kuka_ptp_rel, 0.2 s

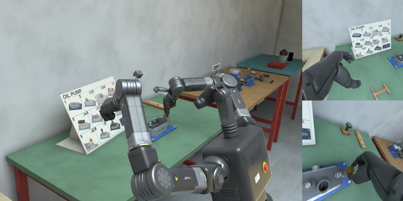R joints 152 36 -109 101 87 -99 100, 574 -209 88, 0 0 -100, 72 -69 0, 8, tips 15 31 124, 15 62 125, 7 45 63, -10 43 56, -22 42 51. L joints 4 109 67 97 116 -88 52, 457 331 260, 8 -50 -87, -99 -17 1, 70, tips 15 -4 125, 24 -89 126, 6 -89 126, -10 -40 66, -22 -39 60. Torso joints 80. Base. Camera -257 1145 714, 54 -78 -33, -81 -58 5

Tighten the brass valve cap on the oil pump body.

R: PTP_REL {A1 0.01, A2 0.73, A3 0.36, A4 0.71, A5 -0.57, A6 0.96, A7 -1.39}
R: GRIP(0.0)
R: SET_thumb({thumb_x -0.9, thumb_y -13.6, thumb_z 4.1})
R: SET_index({index_x -1.8, index_y 9.8, index_z 3.0})
R: SET_ring({ring_x 0.1, ring_y -1.4, ring_z 0.2})
L: GRIP(70.2)
